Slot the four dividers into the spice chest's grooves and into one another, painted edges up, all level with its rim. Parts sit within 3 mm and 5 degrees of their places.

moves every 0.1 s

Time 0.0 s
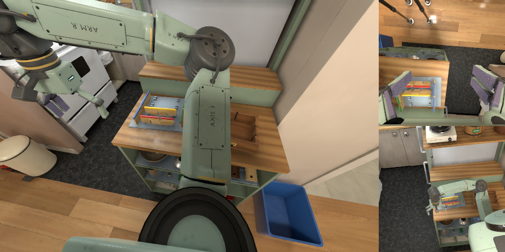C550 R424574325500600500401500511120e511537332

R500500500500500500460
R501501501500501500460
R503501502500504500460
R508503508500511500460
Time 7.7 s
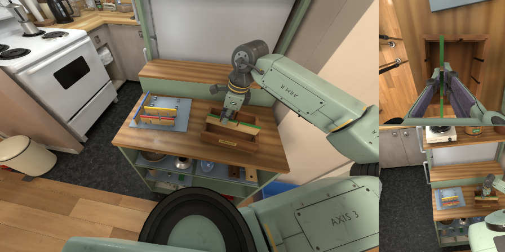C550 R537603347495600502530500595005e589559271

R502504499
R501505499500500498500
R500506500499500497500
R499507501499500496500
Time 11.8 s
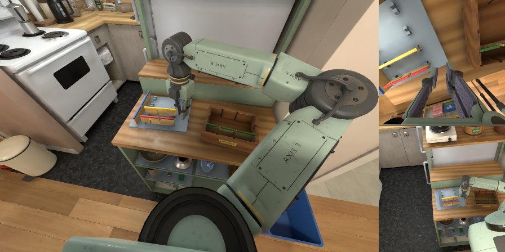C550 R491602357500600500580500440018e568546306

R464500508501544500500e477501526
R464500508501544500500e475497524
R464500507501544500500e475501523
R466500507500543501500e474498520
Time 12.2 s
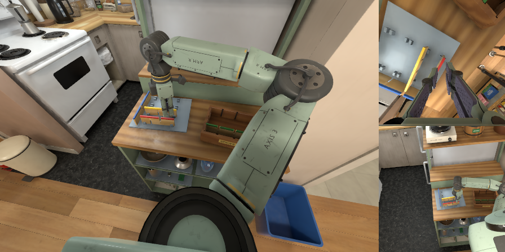C550 R478602360500600500536500407018e557546317

R469502507500538501500e475492515
R476504505501530500500e480491510
R485506503501519500500
R493507502500510500500
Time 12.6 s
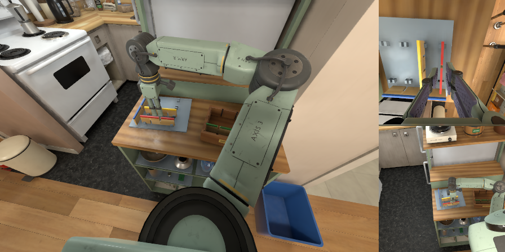C550 R467604362500600500490500400018e548543322

R497505501
R499503500
hold
hold
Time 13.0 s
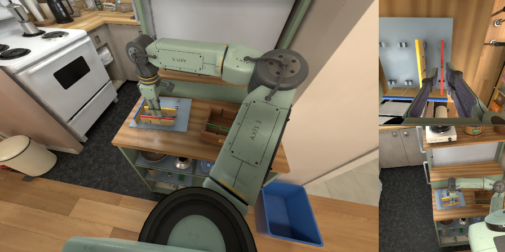C550 R466605362500600500489500401018e547544322

hold
R500506500500500501500
R501512500500501501500
R501517500
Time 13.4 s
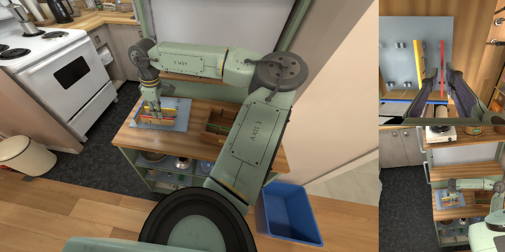C550 R467608362500600500488500401018e548545322

R500519500
R499519499
R500515500
R500511500
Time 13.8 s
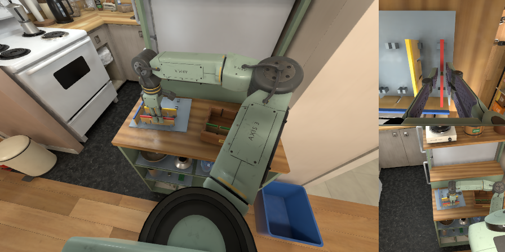C550 R467615362499600500488500401018e549548324

R500507500500500500482
R500503500
R500501500
hold
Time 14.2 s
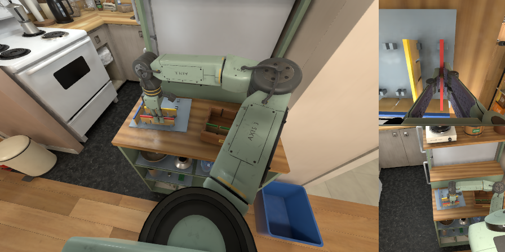C550 R467617362499600500488500401006e549549324

hold
hold
R500499500
R500496500
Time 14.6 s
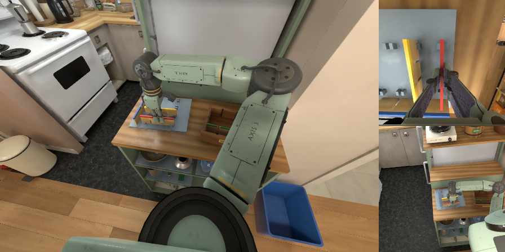C550 R466616362499600500488500401005e549549324

R500489500
R500476500
R500465500
R501460500500499500500
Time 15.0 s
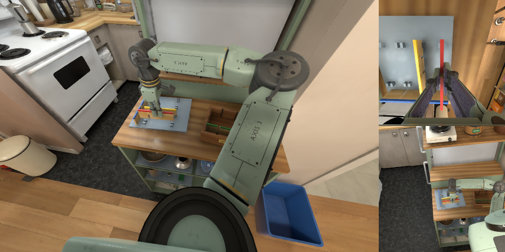C550 R466607362499600500488500401005e548544322

R504463499500498500500
R514476499500493499500e508496493
R525488499500486499500
R539497499499477499500
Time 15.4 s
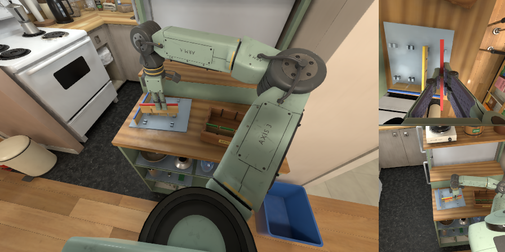C550 R474596361500600501503501400005e552542318

R551499498499471498500
R557500497500468497500
R559500496501466497500
R559500497500466498500e534521471
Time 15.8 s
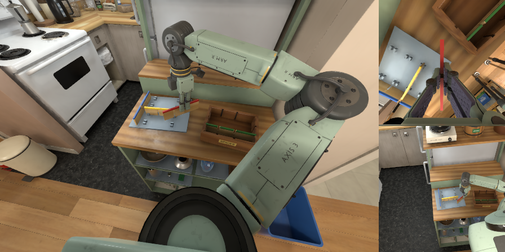C550 R498596360502600502549501413005e567548308

R560500497500465498500
R560501497501465498500e529510462
R557500497502466497500e524501460
R554501497501469498500e521505463
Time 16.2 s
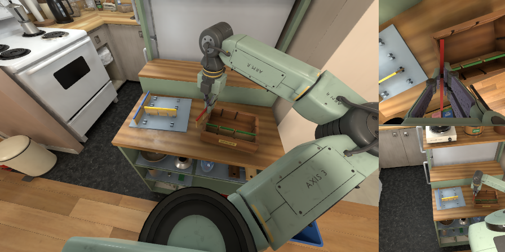C550 R520596359503600505582500442005e580553292

R546502498501473499500e515500467
R533504499501480499500e510498475
R519505499501488499500e506502486
R508506500e503504495
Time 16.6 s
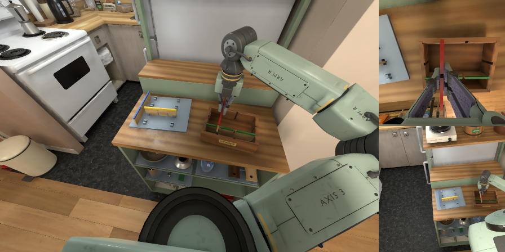C550 R535598358502600507595500470005e585554282

R503504501
hold
hold
hold
R500503500500499499500
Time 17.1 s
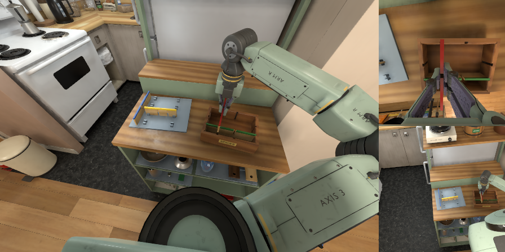C550 R536599358502600507595500470005e585555281

R499506499
R499507499501499500500
R500507500
R500507500
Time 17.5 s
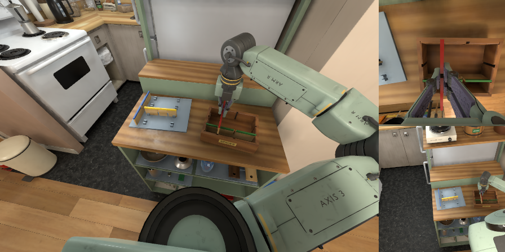C550 R536601358503600508596500471005e585556281

R500507500
R500505499
R500504498499500500500
R500504499497500500500
